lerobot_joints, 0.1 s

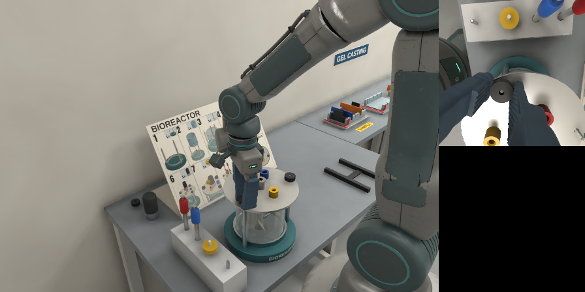R joints -6 -1 134 0 46 119, 366 36 184, 0 0 -100, 92 -39 0, 26. Torso joints 149. Base. Camera -100 491 698, 67 -56 -49, -66 -75 -4
{"j1.pos": -6.3, "j2.pos": -0.5, "j3.pos": 134.0, "j4.pos": 0.0, "j5.pos": 46.3, "j6.pos": 119.3, "grip.pos": 29, "t1.pos": 149.5, "forward.pos": 0.0, "left.pos": 0.0, "turn_left.pos": 0.0}

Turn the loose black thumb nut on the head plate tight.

{"j1.pos": -5.8, "j2.pos": -1.0, "j3.pos": 134.4, "j4.pos": -0.1, "j5.pos": 46.2, "j6.pos": 141.4, "grip.pos": 40, "t1.pos": 149.5, "forward.pos": 0.2, "left.pos": 0.2, "turn_left.pos": 0.0}
